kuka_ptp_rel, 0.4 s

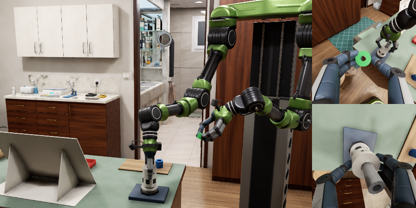R joints 4 32 61 19 -72 134, 670 -249 910, -17 -14 -98, -76 -62 22, 50, tips 0 -34 145, 12 34 146, -12 33 146. L joints -18 7 109 48 -76 67, 595 -50 1081, 70 -35 -62, -45 -89 0, 24, tips 0 21 145, 12 -20 146, -12 -20 146. Torso joints 728. Base. Camera 1543 442 1399, -78 -59 -18, -60 80 1

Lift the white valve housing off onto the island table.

R: PTP_REL {A1 0.35, A2 2.07, A3 -3.40, A4 4.71, A5 -12.55, A6 -29.12}
R: GRIP(35.3)
R: SET_thumb({thumb_x 0.0, thumb_y 1.3, thumb_z 0.3})
R: SET_index({index_x 0.0, index_y -1.7, index_z -1.3})
R: SET_middle({middle_x 0.0, middle_y -2.1, middle_z -1.2})
L: GRIP(9.0)
